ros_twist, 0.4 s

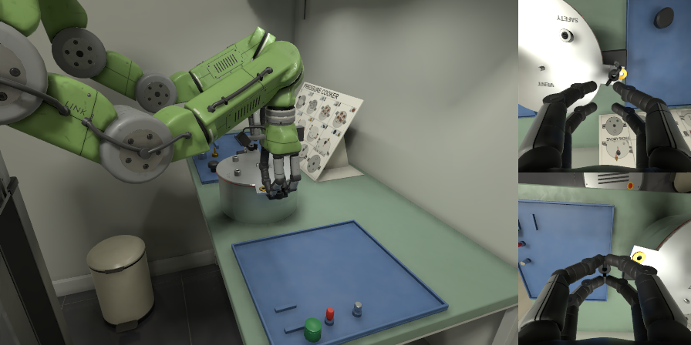R 446 -96 150, 0 0 -100, 6 100 0, 0, tips 18 -7 145, 18 8 145, -18 7 145, -18 -8 145. L 543 201 177, 0 1 -100, 23 97 1, 22, tips 19 19 147, 18 -19 147, -18 -19 147, -18 19 146. Base. Camera 141 -639 465, 39 83 -41, 90 -43 -1

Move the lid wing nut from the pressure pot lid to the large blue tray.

right_twist: {linear: {x: 0.028, y: -0.174, z: -0.134}, angular: {x: 0.00, y: 0.00, z: -0.08}}
right_gripper: {position: 0.000}
right_thumb: {thumb_x: 0.000, thumb_y: 0.000, thumb_z: 0.000}
right_index: {index_x: 0.000, index_y: 0.000, index_z: 0.000}
right_middle: {middle_x: 0.000, middle_y: 0.000, middle_z: 0.000}
right_ring: {ring_x: 0.000, ring_y: 0.000, ring_z: 0.000}
left_twist: {linear: {x: -0.004, y: -0.017, z: -0.009}, angular: {x: 0.27, y: -0.14, z: -1.08}}
left_gripper: {position: 0.022}
left_thumb: {thumb_x: 0.000, thumb_y: 0.000, thumb_z: 0.000}
left_index: {index_x: 0.000, index_y: 0.000, index_z: 0.000}
left_middle: {middle_x: 0.000, middle_y: 0.000, middle_z: 0.000}
left_ring: {ring_x: 0.000, ring_y: 0.000, ring_z: 0.000}
cmd_vel: {linear: {x: 0.000, y: 0.000}, angular: {z: 0.000}}
